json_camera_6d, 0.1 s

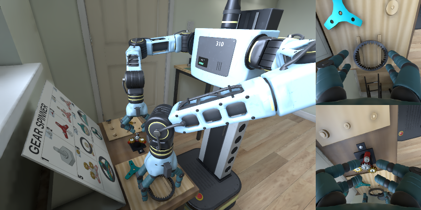R -82 115 629, 2 96 29, 97 -9 21, 28, tips 19 -22 110, 19 22 109, -19 21 109, -19 -21 109. L 5 235 444, -2 89 46, 92 -16 36, 87, tips 19 52 131, 19 -52 131, -19 -52 131, -19 51 131. Base. Camera 449, 3 -89 -46
{"right": {"position": [-0.082, 0.115, 0.629], "rotation": [-0.230, -0.280, 0.932, 0.973, -0.086, 0.214], "gripper": 0.028, "thumb": [0.019, -0.022, 0.110], "index": [0.019, 0.022, 0.109], "middle": [-0.019, 0.021, 0.109], "ring": [-0.019, -0.021, 0.109]}, "left": {"position": [0.005, 0.235, 0.444], "rotation": [-0.392, -0.434, 0.811, 0.920, -0.161, 0.358], "gripper": 0.087, "thumb": [0.019, 0.052, 0.131], "index": [0.019, -0.052, 0.131], "middle": [-0.019, -0.052, 0.131], "ring": [-0.019, 0.051, 0.131]}, "base": [0.000, 0.000, 0.000]}

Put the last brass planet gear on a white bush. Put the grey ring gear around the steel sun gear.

{"right": {"position": [-0.109, 0.100, 0.663], "rotation": [0.252, -0.257, 0.933, 0.965, 0.146, -0.220], "gripper": 0.028, "thumb": [0.019, -0.022, 0.109], "index": [0.019, 0.022, 0.109], "middle": [-0.019, 0.020, 0.109], "ring": [-0.019, -0.021, 0.109]}, "left": {"position": [0.005, 0.235, 0.444], "rotation": [-0.393, -0.434, 0.811, 0.919, -0.160, 0.360], "gripper": 0.087, "thumb": [0.019, 0.052, 0.131], "index": [0.019, -0.052, 0.131], "middle": [-0.019, -0.052, 0.131], "ring": [-0.019, 0.051, 0.131]}, "base": [0.000, 0.000, 0.000]}
